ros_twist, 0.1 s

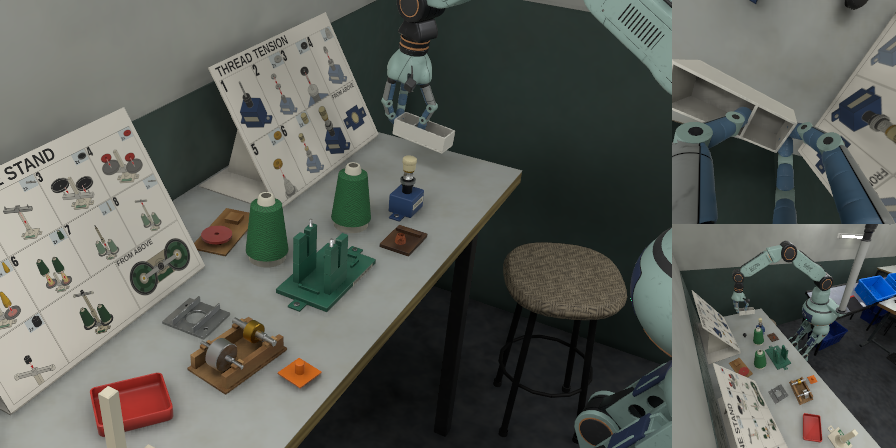R 624 -142 113, 11 -1 -99, 99 -3 11, 32, tips 0 -49 147, 9 8 149, -9 8 149. Base. Camera -98 1276 808, 45 -73 -52, -84 -54 3

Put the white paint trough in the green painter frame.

twist: {linear: {x: -0.090, y: 0.126, z: 0.198}, angular: {x: 0.03, y: -0.93, z: -0.65}}
gripper: {position: 0.017}
thumb: {thumb_x: 0.000, thumb_y: 0.000, thumb_z: 0.000}
index: {index_x: 0.000, index_y: 0.000, index_z: 0.000}
middle: {middle_x: 0.000, middle_y: 0.000, middle_z: 0.000}
cmd_vel: {linear: {x: 0.000, y: 0.000}, angular: {z: 0.00}}
